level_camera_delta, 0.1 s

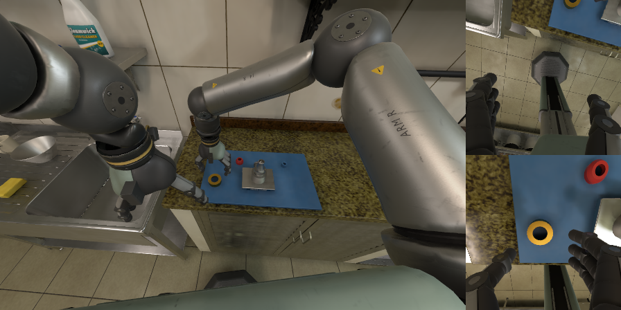R -72 497 379, 1 100 0, 100 -1 2, 77, tips 0 -50 145, 23 44 147, 0 45 147, -23 46 147. L -138 306 145, 0 100 0, 99 0 10, 126, tips 0 76 145, 23 -74 147, 0 -74 147, -23 -74 147. Base. Camera 608, 0 74 67, 100 0 0

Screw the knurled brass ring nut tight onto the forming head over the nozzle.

R492531499501493501496t500502500i500502500m500501500r500500499 L500500500500500500500 B500500500
